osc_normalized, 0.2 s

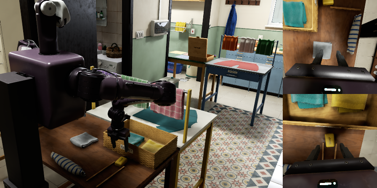R 356 -106 106, 14 0 -99, 17 -98 3, 67. L 327 179 212, 0 -19 -98, -100 -1 0, 44. Base. Camera -510 -892 839, 75 57 -34, 61 -79 3

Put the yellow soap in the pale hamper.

[0.005, 0.000, -0.031, 0.000, 0.000, 0.000, -0.21, 0.000, 0.000, 0.000, 0.000, 0.000, 0.000, 0.20, 0.000, 0.000, 0.000]
